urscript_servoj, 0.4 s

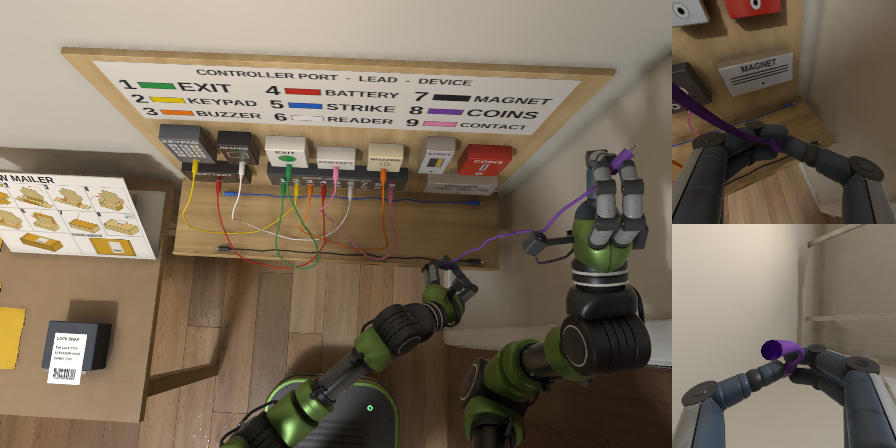R joints 21 34 135 31 -64 -22, 582 -295 792, 54 26 80, -84 10 53, 0, tips 0 -8 126, 12 8 130, -12 11 131. L joints -47 16 88 25 -46 78, 558 -266 182, 80 -31 -51, -42 -90 -12, 0, tips 0 7 127, 12 -5 128, -12 -12 131. Torso joints 691. Base. Camera 394 -37 1268, 22 3 -98, 5 -100 -2
servoj([0.3683, 0.5883, 2.3623, 0.5473, -1.1242, -0.3873]) # right
rq_move(254) # right
set_thumb([0.000, -0.008, 0.126]) # right
set_index([0.012, 0.008, 0.130]) # right
set_middle([-0.012, 0.011, 0.131]) # right
servoj([-0.8264, 0.2794, 1.5290, 0.4277, -0.8014, 1.3634]) # left
rq_move(255) # left
set_thumb([0.000, 0.007, 0.127]) # left
set_index([0.012, -0.005, 0.128]) # left
set_middle([-0.012, -0.012, 0.131]) # left
set_torso([0.691])
set_base([0.000, 0.000, 0.0000])

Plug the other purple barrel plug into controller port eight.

servoj([0.4078, 0.3767, 2.4216, 0.5114, -1.1818, -0.6665]) # right
rq_move(255) # right
set_thumb([0.000, -0.001, 0.123]) # right
set_index([0.012, 0.002, 0.126]) # right
set_middle([-0.012, 0.002, 0.126]) # right
servoj([-0.8475, 0.2089, 1.6128, 0.2483, -0.8063, 1.1778]) # left
set_thumb([0.000, -0.003, 0.121]) # left
set_index([0.012, 0.000, 0.125]) # left
set_middle([-0.012, 0.004, 0.122]) # left
set_base([0.000, 0.000, -0.0001])
